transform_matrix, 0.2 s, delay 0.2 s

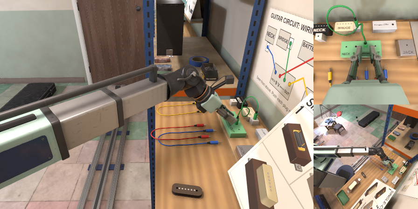R 234 -833 66, -26 -69 -67, -94 35 0, 21. Base. Camera -258 -369 510, 79 -30 -53, -36 -93 -1
matrix: -0.235 -0.936 -0.263 0.234 -0.628 0.352 -0.694 -0.833 0.742 0.002 -0.670 0.066; gripper: 0.021
base: 0.000 0.000 0.000

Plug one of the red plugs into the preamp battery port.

matrix: -0.236 -0.941 -0.244 0.254 -0.650 0.340 -0.680 -0.763 0.723 -0.002 -0.691 0.087; gripper: 0.017
